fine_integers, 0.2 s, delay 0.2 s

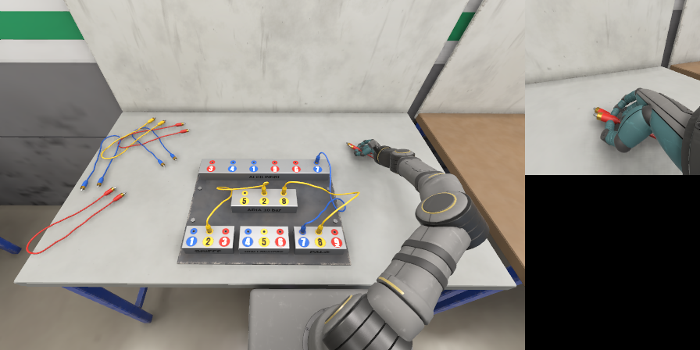R 679 -197 10, 41 62 -67, 83 -56 0, 2, tips 15 30 89, 16 52 91, 6 38 55. Base. Head 0 50. Camera 17 158 651, 64 0 -77, 0 -100 0
67900,-19692,1013,-22649,-12086,-10058,164,1502,3050,8916,1574,5173,9060,561,3776,5481,0,0,0,8,8731

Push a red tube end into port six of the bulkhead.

67837,-19718,6588,-22636,-12089,-10061,0,1618,3985,8504,1685,4252,8605,568,3772,5336,2,5,0,-1,8726
